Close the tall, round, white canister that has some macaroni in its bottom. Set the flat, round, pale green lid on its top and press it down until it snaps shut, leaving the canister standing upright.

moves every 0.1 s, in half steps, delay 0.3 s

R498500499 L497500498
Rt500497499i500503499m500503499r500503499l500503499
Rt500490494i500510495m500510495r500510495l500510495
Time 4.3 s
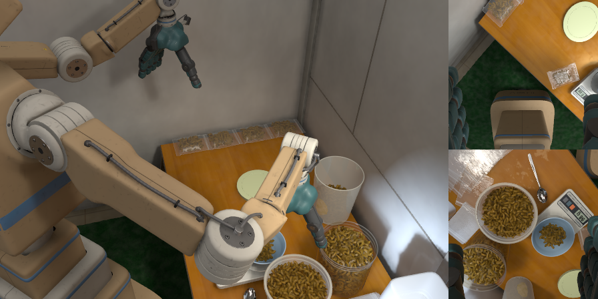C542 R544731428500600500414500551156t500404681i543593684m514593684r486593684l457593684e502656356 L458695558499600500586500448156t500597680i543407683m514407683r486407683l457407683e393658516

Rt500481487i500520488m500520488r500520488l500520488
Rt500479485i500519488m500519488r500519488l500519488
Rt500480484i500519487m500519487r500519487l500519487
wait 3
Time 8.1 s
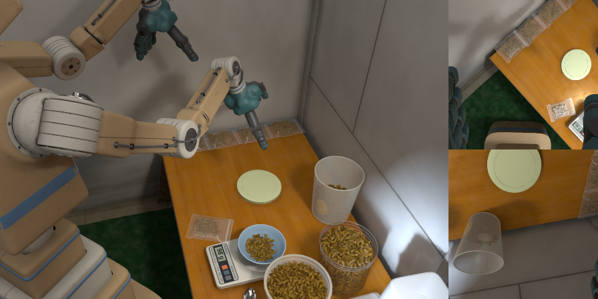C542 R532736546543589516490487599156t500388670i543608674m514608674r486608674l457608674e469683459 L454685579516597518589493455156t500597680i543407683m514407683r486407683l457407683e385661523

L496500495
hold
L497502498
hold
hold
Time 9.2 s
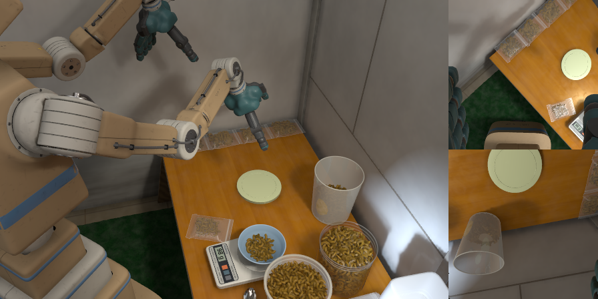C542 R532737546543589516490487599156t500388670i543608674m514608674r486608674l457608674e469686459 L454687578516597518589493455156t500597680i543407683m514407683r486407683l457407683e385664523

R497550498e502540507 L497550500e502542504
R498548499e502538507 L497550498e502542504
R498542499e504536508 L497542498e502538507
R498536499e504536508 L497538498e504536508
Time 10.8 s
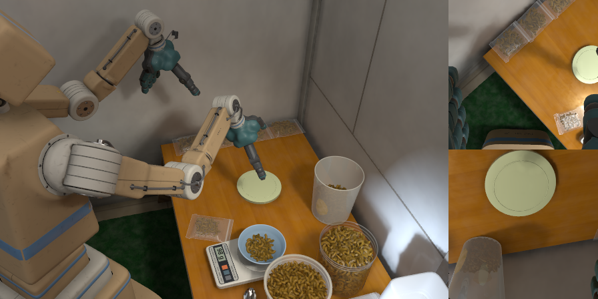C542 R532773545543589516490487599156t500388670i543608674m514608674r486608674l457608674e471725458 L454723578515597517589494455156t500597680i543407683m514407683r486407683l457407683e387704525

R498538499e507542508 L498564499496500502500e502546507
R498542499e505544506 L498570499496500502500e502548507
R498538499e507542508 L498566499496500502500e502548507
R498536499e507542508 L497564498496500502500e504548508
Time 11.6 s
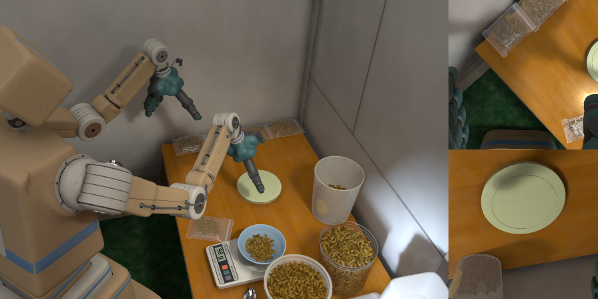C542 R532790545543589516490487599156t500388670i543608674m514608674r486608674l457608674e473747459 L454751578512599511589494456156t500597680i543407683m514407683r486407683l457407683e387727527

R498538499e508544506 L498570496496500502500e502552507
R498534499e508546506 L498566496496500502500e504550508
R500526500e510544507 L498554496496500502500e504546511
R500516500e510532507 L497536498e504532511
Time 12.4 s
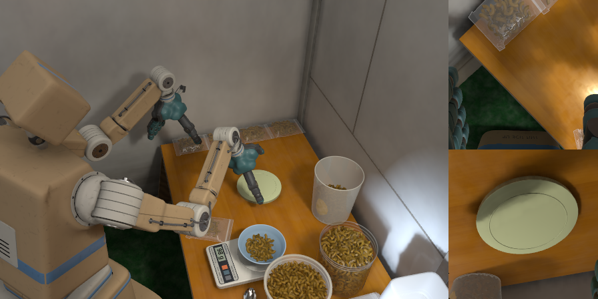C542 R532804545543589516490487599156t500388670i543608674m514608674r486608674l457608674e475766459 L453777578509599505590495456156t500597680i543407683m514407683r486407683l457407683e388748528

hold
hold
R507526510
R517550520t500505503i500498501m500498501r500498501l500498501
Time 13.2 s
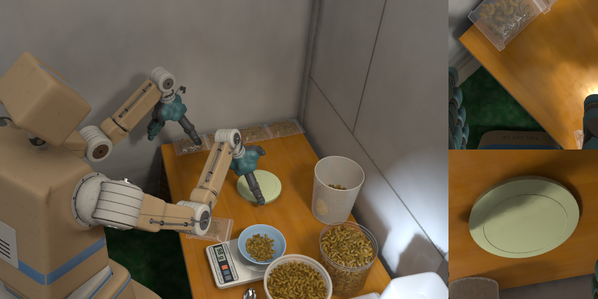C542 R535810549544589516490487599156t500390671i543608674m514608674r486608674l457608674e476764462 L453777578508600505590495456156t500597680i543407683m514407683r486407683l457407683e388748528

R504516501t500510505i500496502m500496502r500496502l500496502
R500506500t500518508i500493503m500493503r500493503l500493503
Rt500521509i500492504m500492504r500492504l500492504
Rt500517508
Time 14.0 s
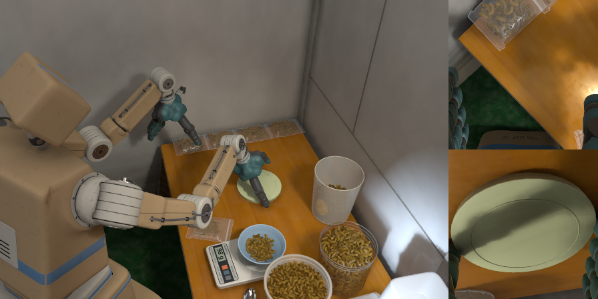C542 R539817550544589514490489599156t500403679i543598680m514598680r486598680l457598680e476761464 L453777578509600505590495456156t500597680i543407683m514407683r486407683l457407683e388748528

Rt500509505i500494504m500494504r500494504l500494504
Rt500516506i500489506m500489506r500489506l500489506
Rt500515506i500489505m500489505r500489505l500489505
Ri500502499m500489503r500489503l500489503
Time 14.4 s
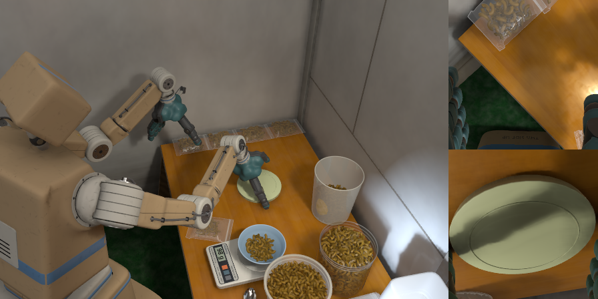C542 R539818551544588516490488599156t500392673i543603677m514603677r486603677l457603677e476762464 L453777578508600505590495456156t500597680i543407683m514407683r486407683l457407683e388748529

Rt500508504i500503499m500503499r500503499l500503499
Rt500510505i500503499m500503499r500503499l500503499
Rt500514507i500501500m500501500r500501500l500501500
Rt500513506i500498501
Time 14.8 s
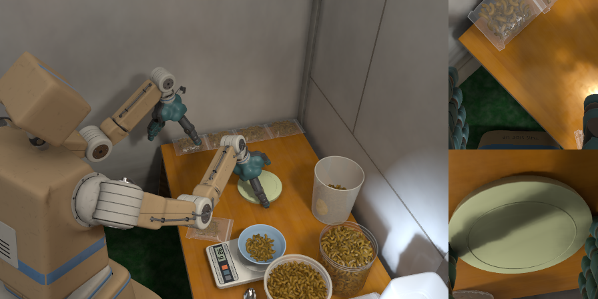C542 R539817550544588515490488599156t500399676i543594682m514594682r486594682l457594682e476761464 L453777578508600505590495456156t500597680i543407683m514407683r486407683l457407683e388748528

Ri500497501
Rt500510505
Ri500497502
Rt500510504
hold
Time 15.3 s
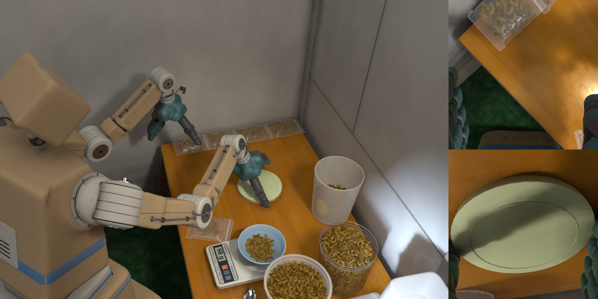C542 R539817550544589514490489599156t500402679i543597681m514597681r486597681l457597681e476761464 L453777578508600505590495456156t500597680i543407683m514407683r486407683l457407683e388748528

R497506500i500496502
R497504500
R497502500
R497498500
R498492499
R500486497t500507503
R500478500
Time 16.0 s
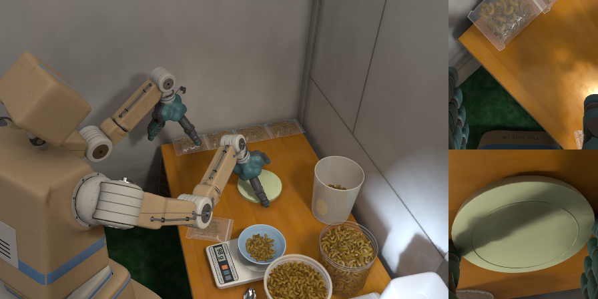C542 R538817551544589515490488599156t500403679i543597681m514597681r486597681l457597681e476761464 L453778578508600505590495456156t500597680i543407683m514407683r486407683l457407683e388748529

R500474500
R498478499
R498490499
hold
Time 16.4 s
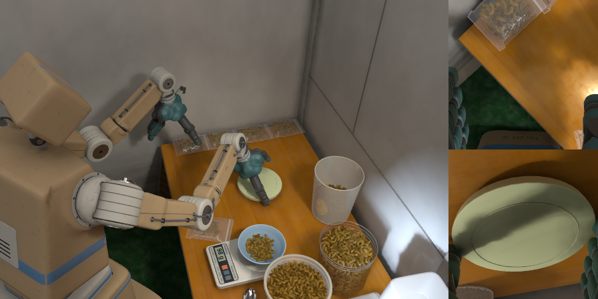C542 R539812550544588516490487599156t500403679i543597681m514597681r486597681l457597681e477762463 L453777578508600505590495456156t500597680i543407683m514407683r486407683l457407683e388748529

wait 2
Ri500494503
hold
R497500500
R496500502
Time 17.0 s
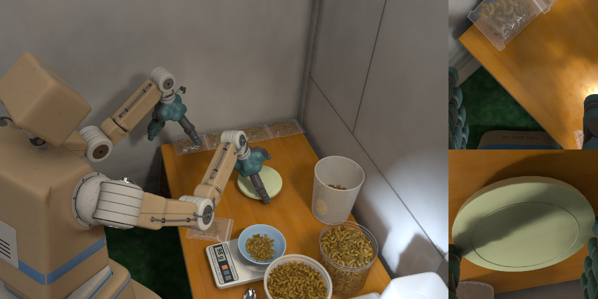C542 R539811550544588516490487599156t500403679i543597681m514597681r486597681l457597681e477761463 L453777578508600505590495456156t500597680i543407683m514407683r486407683l457407683e388748528

hold
hold
R501496498
R505472494
R510444493
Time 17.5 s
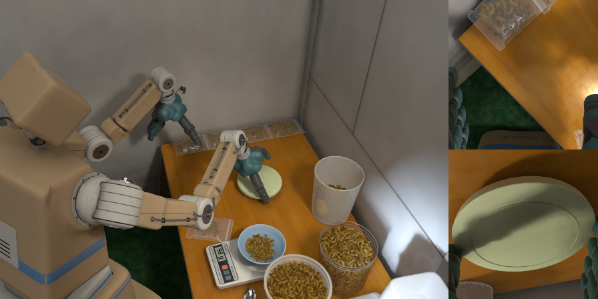C542 R538811551544588516490487599156t500403679i543597681m514597681r486597681l457597681e477761463 L453777578508600505590495456156t500597680i543407683m514407683r486407683l457407683e388748528

R514420491
R518408489498500499500
R518402486
R520400487
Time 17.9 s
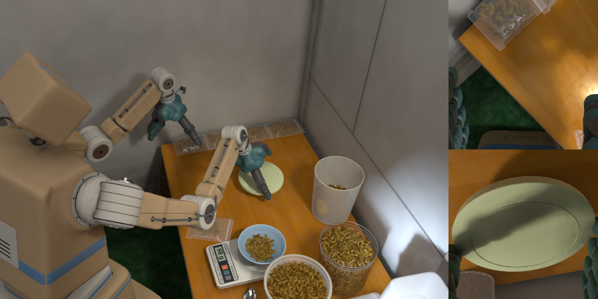C542 R540800550544588517490486599156t500403679i543597681m514597681r486597681l457597681e481760463 L453777578508600505590495456156t500597680i543407683m514407683r486407683l457407683e388748528

R522398487
R526400485498500499500
R537408478
R550418473
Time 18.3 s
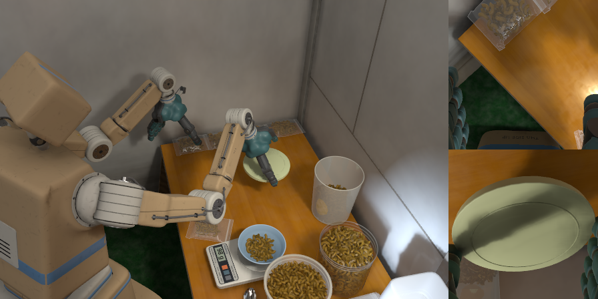C542 R545779547544588517489487599156t500403679i543597681m514597681r486597681l457597681e488753464 L453778578508600505590495456156t500597680i543407683m514407683r486407683l457407683e388748528

R565432467498502499500
R575450461
R583470457
R589486455
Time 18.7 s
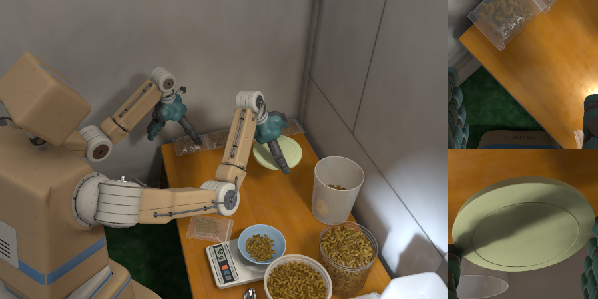C542 R556761541545588516489488599156t500403679i543597681m514597681r486597681l457597681e499742463 L453777578508600505590495456156t500597680i543407683m514407683r486407683l457407683e388748528

R591496456500500497500
R589502455
R587506455
R585506457
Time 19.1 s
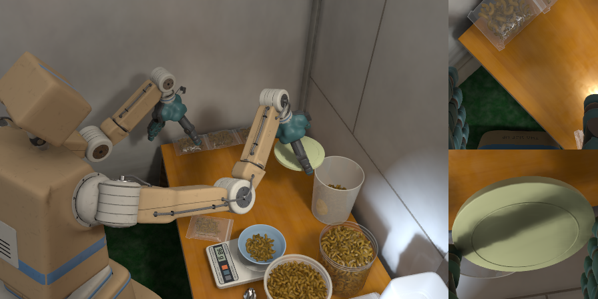C542 R575757532545588515490489599156t500403679i543597681m514597681r486597681l457597681e509734456 L453777578508600505590495456156t500597680i543407683m514407683r486407683l457407683e388748528

R576504462
R567504465
R553502473
R538502479
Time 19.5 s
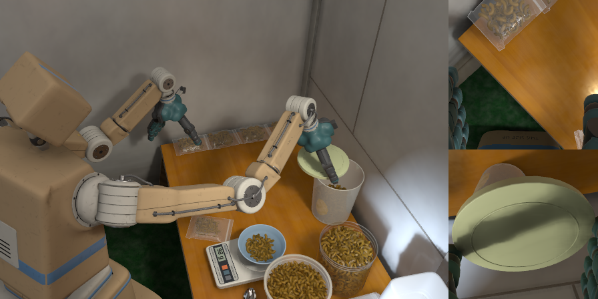C542 R594758523545588515490489599156t500403679i543597681m514597681r486597681l457597681e514727451 L453777578509600505590495456156t500597680i543407683m514407683r486407683l457407683e388748528

R520500490
R504502495
hold
hold
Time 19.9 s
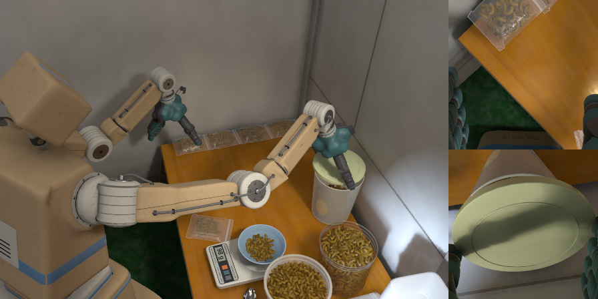C542 R604758518545588515490489599156t500403679i543597681m514597681r486597681l457597681e516722451 L453777578508600505590495456156t500597680i543407683m514407683r486407683l457407683e388748528

hold
hold
R496498499
hold
R496498499
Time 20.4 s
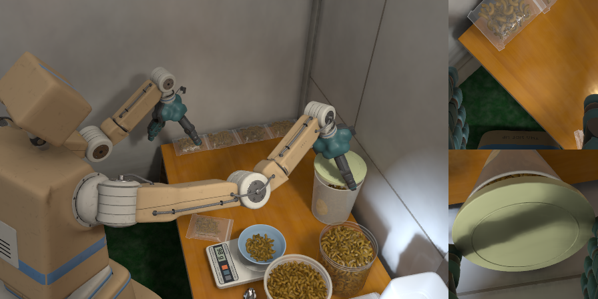C542 R603758518546588515490489599156t500403679i543597681m514597681r486597681l457597681e516722451 L453777578508600505590495456156t500597680i543407683m514407683r486407683l457407683e388748528

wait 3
R498510499
R500522497
R501524496
R501518496501500498500
R498516499
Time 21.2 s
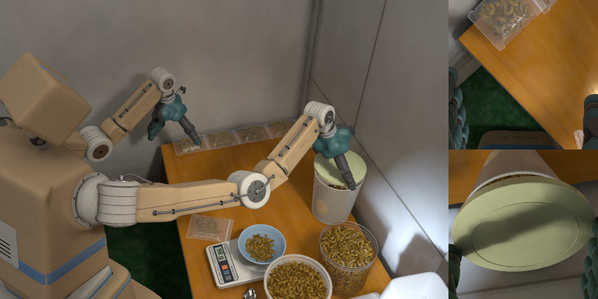C542 R603760518546588515490489599156t500403679i543597681m514597681r486597681l457597681e516723451 L453777578508600505590495456156t500597680i543407683m514407683r486407683l457407683e388748528

R497516498
R497514498
R497512498
R497512498
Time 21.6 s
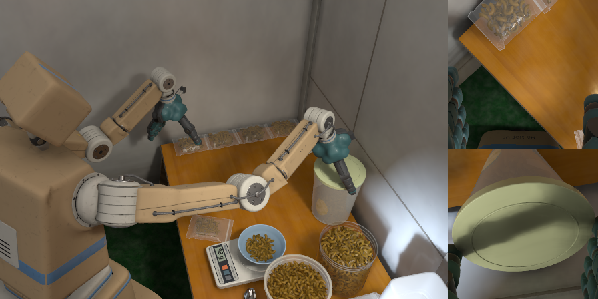C542 R604765518546587515489488599156t500403679i543597681m514597681r486597681l457597681e516725450 L453777578508600505590495456156t500597680i543407683m514407683r486407683l457407683e388748528

R497510498
hold
hold
hold
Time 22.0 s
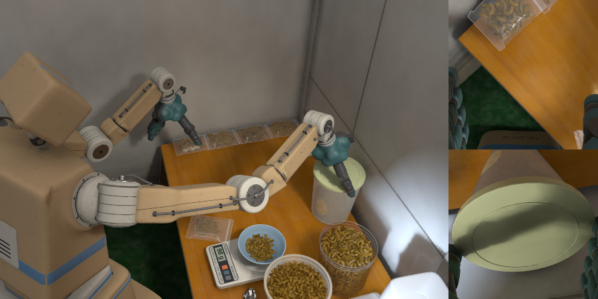C542 R604767518546587515489488599156t500404679i543597681m514597681r486597681l457597681e515726450 L453777578508600505590495456156t500597680i543407683m514407683r486407683l457407683e388748528

hold
R496512499t500511505i500489504m500496502r500496502l500496502
R496518499t500520507i500486505m500492503r500492503l500492503
R497524498t500524508i500484506m500491504r500491504l500491504
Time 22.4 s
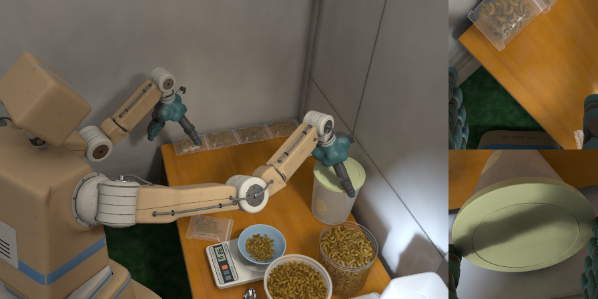C542 R604767518546587515489488599156t500403679i543597681m514597681r486597681l457597681e515726450 L453778578508600505590495456156t500597680i543407683m514407683r486407683l457407683e388748528

R497532498
R497540498t500529509i500491504
R497548498
R497550498
R497554498
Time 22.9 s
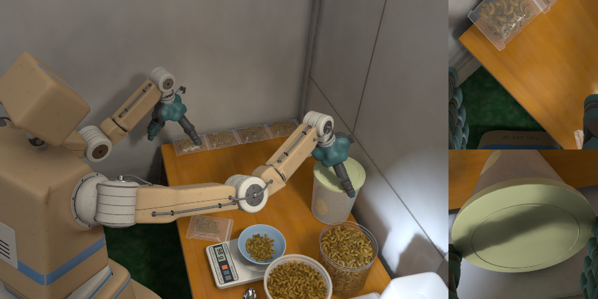C542 R604767518547587516489488599156t500404679i543596682m514596682r486596682l457596682e515726451 L453777577509599505590495456156t500597680i543407683m514407683r486407683l457407683e388748528

R497556498
R497558498
hold
hold
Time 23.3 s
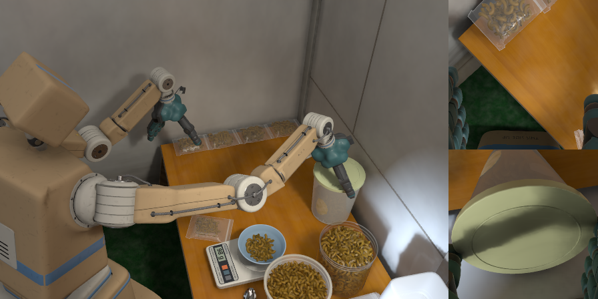C542 R604768518547587516489488599156t500404679i543598681m514598681r486598681l457598681e515726451 L453777577509599505590494456156t500597680i543407683m514407683r486407683l457407683e388748529

hold
R496540499t500514505i500495502m500495502r500495502l500495502
R496526499t500501500i500499500m500499500r500499500l500499500 L501500498
R496514499t500499500i500501499m500501499r500501499l500501499
R495500496t500499501i500501499m500501499r500501499l500501499
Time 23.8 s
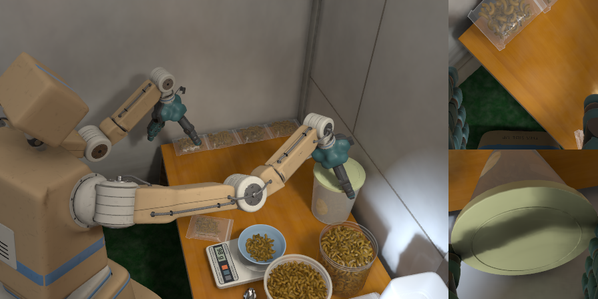C542 R604769518546587516489487599156t500404679i543599681m514598681r486598681l457598681e515726451 L453778578509600505590494456156t500597680i543407683m514407683r486407683l457407683e388748529

R495494496t500500501i500502499m500502499r500502499l500502499
R496492499t500500501i500503499m500503499r500503499l500503499 L497498498
R496488499t500491495i500508494m500507495r500507495l500507495
R496482499t500485489i500511491m500511491r500511491l500511491
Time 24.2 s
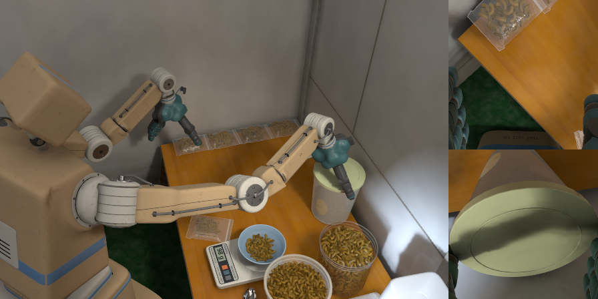C542 R604769518546588515489488599156t500400678i543601679m514601679r486601679l457601679e515726450 L454778578508600505590495456156t500597680i543407683m514407683r486407683l457407683e388748529

R497466498t500482486i500515489m500515489r500515489l500515489
R495450496t500487490i500510493m500510493r500510493l500510493
R480438487t500493494i500504497m500504497r500504497l500504497
R462436477i500499500m500499500r500499500l500499500
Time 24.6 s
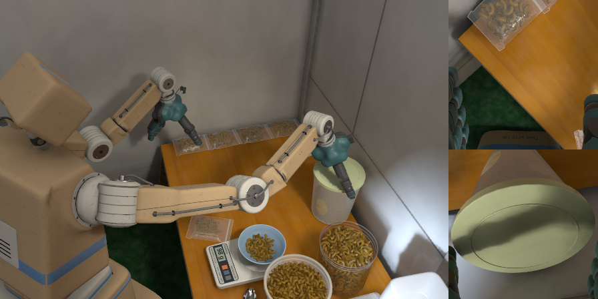C542 R604766518546587515489488599156t500392673i543609673m514609673r486609673l457609673e516725450 L453777578508600505590495456156t500597680i543407683m514407683r486407683l457407683e388748528

R446450465
R439466459
R439478459
R445480463
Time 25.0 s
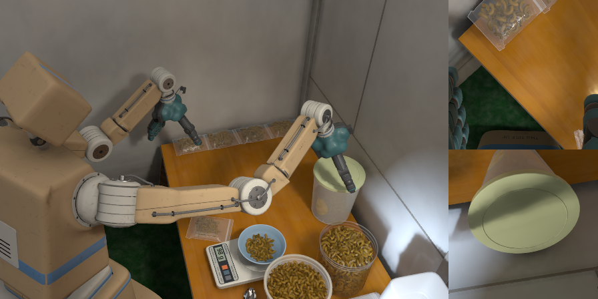C542 R598752515547587516489488599156t500383666i543615669m514615669r486615669l457615669e518726442 L453777577508600505590495456156t500597680i543407683m514407683r486407683l457407683e388748528

R456484469
R467488478
R480494487
hold
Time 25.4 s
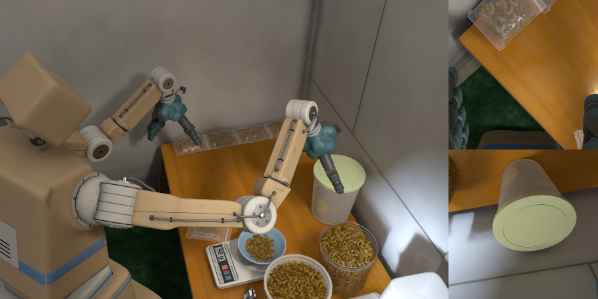C542 R586747507547587516489488599156t500382665i543614670m514614670r486614670l457614670e520729430 L453777578508600505590495456156t500597680i543407683m514407683r486407683l457407683e388748529

hold
hold
hold
hold
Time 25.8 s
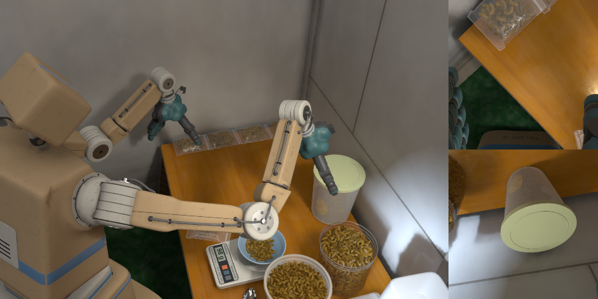C542 R583746504547587516489488599156t500382665i543614670m514614670r486614670l457614670e521728429 L453777578508600505590495456156t500597680i543407683m514407683r486407683l457407683e388748529

hold
R500502497
hold
hold
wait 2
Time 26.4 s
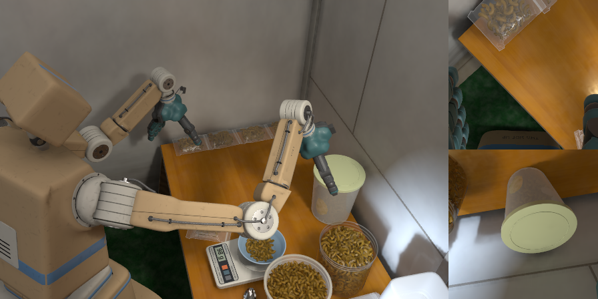C542 R583746504546587515489488599156t500382665i543614670m514614670r486614670l457614670e521728428 L453777578508600505590495456156t500597680i543407683m514407683r486407683l457407683e388748528

hold
hold
hold
hold
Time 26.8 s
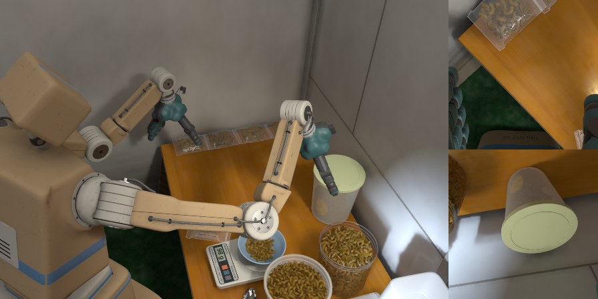C542 R583746504546587515489488599156t500382665i543614670m514614670r486614670l457614670e521728428 L453777578508600505590495456156t500597680i543407683m514407683r486407683l457407683e388748528

hold
hold
hold
hold
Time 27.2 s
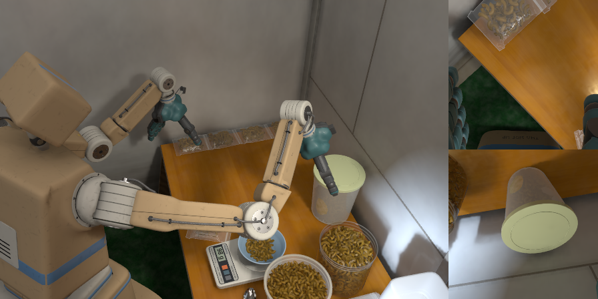C542 R583746504546587515489488599156t500382665i543614670m514614670r486614670l457614670e521728428 L453777578508600505590495456156t500597680i543407683m514407683r486407683l457407683e388748528

done
